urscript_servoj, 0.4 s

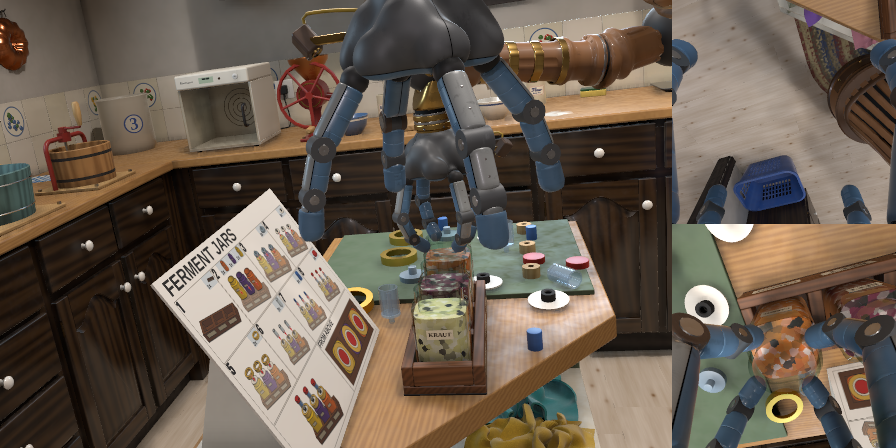R joints 7 -2 0 99 0 -98 -11, 521 -290 144, -1 1 -100, 100 8 -1, 60, tips 0 -39 177, 40 0 177, 0 40 178, -40 0 177. L joints -12 27 10 89 -5 -116 90, 712 192 345, 0 0 -100, 0 -100 0, 195, tips 0 110 179, 110 0 179, 0 -110 179, -110 0 179. Torso joints 690. Base. Camera 912 736 491, -19 -94 -26, -96 24 -14
servoj([0.1220, -0.0291, -0.0059, 1.7242, 0.0073, -1.7050, -0.1997]) # right
rq_move(177) # right
set_thumb([0.000, -0.039, 0.177]) # right
set_index([0.040, 0.000, 0.177]) # right
set_middle([0.000, 0.040, 0.178]) # right
set_ring([-0.040, 0.000, 0.177]) # right
servoj([-0.2074, 0.4736, 0.1797, 1.5542, -0.0918, -2.0178, 1.5782]) # left
rq_move(0) # left
set_thumb([0.000, 0.110, 0.179]) # left
set_index([0.110, 0.000, 0.179]) # left
set_middle([0.000, -0.110, 0.179]) # left
set_ring([-0.110, 0.000, 0.179]) # left
set_torso([0.690])
set_base([0.000, 0.000, 0.0000])

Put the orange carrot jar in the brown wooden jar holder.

servoj([0.1212, -0.0304, -0.0060, 1.7062, 0.0052, -1.6846, -0.1984]) # right
rq_move(196) # right
set_thumb([0.000, -0.016, 0.167]) # right
set_index([0.007, 0.000, 0.161]) # right
set_middle([0.000, 0.005, 0.160]) # right
set_ring([-0.006, 0.000, 0.160]) # right
set_base([0.000, 0.000, 0.0004])
